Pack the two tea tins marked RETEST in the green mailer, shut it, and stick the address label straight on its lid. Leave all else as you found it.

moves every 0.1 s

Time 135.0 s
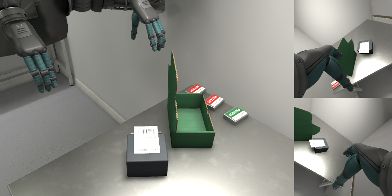C537 R433584386500600500565500424096t515488623i521606624m504606625r487607622e340557359 L500585443500600501434500575096t515512623i521394624m504394625r488393622e511578538

hold
Le500506496
Le500517491
Le499524486
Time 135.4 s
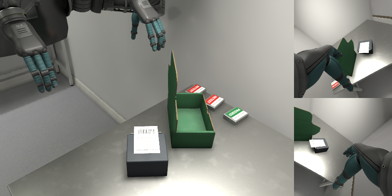C537 R433584386500600500565500424096t515488623i521606624m504606625r487607622e340557359 L500585443500600501434499576096t515512623i521394624m504394625r487393622e511581537

Le497527481
Le496529479
L500500500e494530477
Le492530474
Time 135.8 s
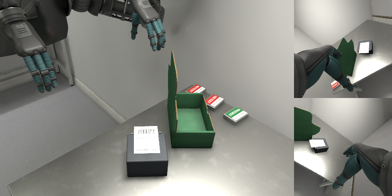C537 R433584386500600500565500424096t515488623i521606624m504606625r487607622e340557359 L500585443500600501435499576096t515512623i521394624m504394625r487393622e509593528

Le492525477
hold
hold
hold
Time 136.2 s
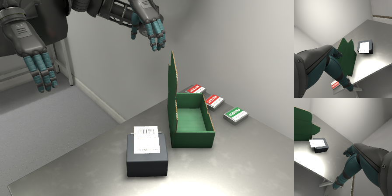C537 R433584386500600500565500424096t515488623i521606624m504606625r487607622e340557359 L500585443500600501435499576096t515512623i521394624m504394625r488393622e507600523

R502508494500502500500t500502501i500499500m500499500r500498500 L507498500499501501500t500497501i500501501m500501500r500501500e502495507
R503517487500503500500t500508502i500495501m500497500r500496500 L514496500499503502500t500492502i500504501m500503500r500504500e504488516
R504522485500504500500t500505501i500497501m500498500 L522493500499505504500t500495501i500503501e505481523
R504521486500504500500t500515503i500491502m500493500r500496500 L527491500498507506500t500486503i500509503m500507501r500505500e505477527
